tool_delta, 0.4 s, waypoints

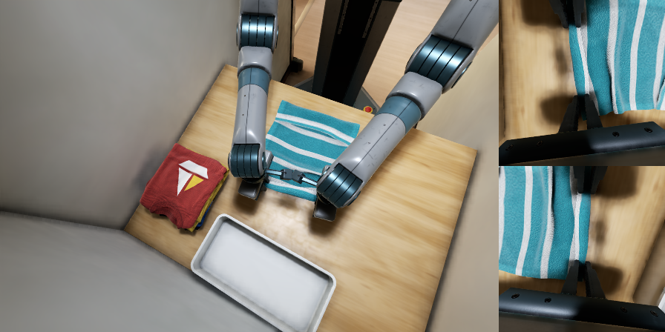R -53 795 213, 7 100 6, -37 8 -92, 15. L 113 795 162, -1 99 10, 27 -9 96, 14. Camera 812, -12 94 33, 99 12 0

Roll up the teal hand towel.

R499493504500500500492 L498506503500500500493
